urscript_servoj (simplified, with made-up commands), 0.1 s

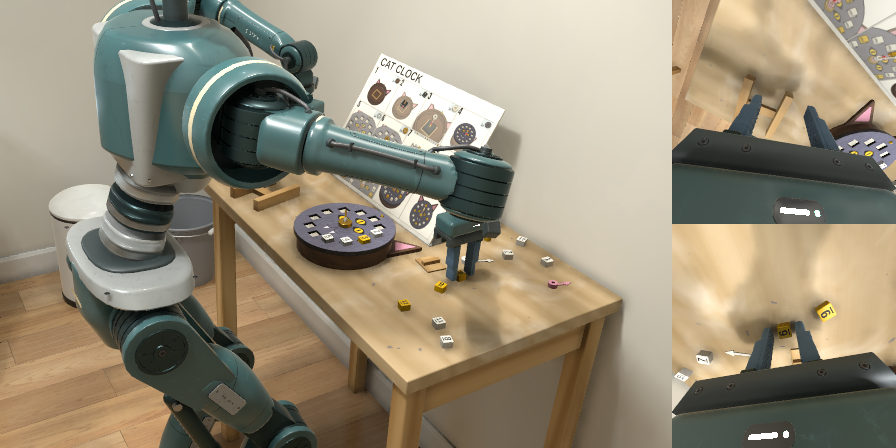R joints 81 50 -102 99 -99 72 -38, 459 -246 799, 1 0 -100, -100 3 -1, 31. L joints 103 55 -116 124 -92 73 -88, 367 214 878, -1 0 -100, 42 -91 0, 60. Torso joints 363. Base. Camera -382 -1105 1519, 48 74 -47, 85 -53 4
right: servoj([1.4195, 0.8737, -1.7870, 1.7211, -1.7269, 1.2523, -0.6590])
right: rq_move(183)
left: servoj([1.7998, 0.9569, -2.0243, 2.1593, -1.5995, 1.2796, -1.5320])
left: rq_move(116)
set_torso([0.363])
set_base([0.000, 0.000, 0.0000])

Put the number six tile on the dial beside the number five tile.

right: servoj([1.4193, 0.8767, -1.7871, 1.7236, -1.7275, 1.2521, -0.6594])
right: rq_move(232)
